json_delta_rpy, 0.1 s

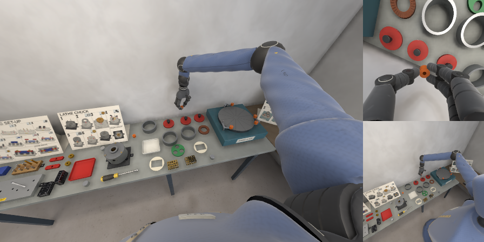R 921 -194 188, 9 3 -100, -39 92 -1, 14, tips 0 -20 176, 15 17 178, -15 17 178. Base. Head -12 46. Camera 138 -23 845, 68 -14 -72, -21 -98 0

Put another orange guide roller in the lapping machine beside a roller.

{"arm": {"position": {"x": -0.5, "y": -24.1, "z": 1.4}, "rotation": {"roll": -0.1, "pitch": 0.5, "yaw": -0.7}, "grip": 0.00}}
